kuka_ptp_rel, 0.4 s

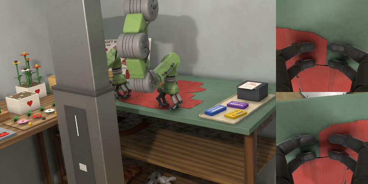R joints -13 -36 44 91 146 120 66, 343 -109 -1, 1 12 -99, 5 99 12, 23, tips 18 -19 130, 18 20 130, -18 20 131, -18 -19 129. L joints 12 -32 43 88 142 126 32, 359 231 -1, 0 -11 -99, 5 99 -11, 23, tips 18 19 130, 18 -20 130, -18 -20 131, -18 19 130. Torso joints 718. Base. Camera -1070 -1141 629, 72 63 -29, 63 -77 -9

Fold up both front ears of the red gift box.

R: PTP_REL {A1 -2.09, A2 0.31, A3 0.22, A4 0.18, A5 -0.43, A6 0.65, A7 1.78}
R: GRIP(24.8)
R: SET_thumb({thumb_x 0.0, thumb_y -1.1, thumb_z -0.3})
R: SET_ring({ring_x 0.0, ring_y -0.4, ring_z 1.0})
L: PTP_REL {A1 -1.97, A2 -0.52, A3 0.26, A4 0.89, A5 -0.31, A6 0.60, A7 1.67}
L: GRIP(24.0)
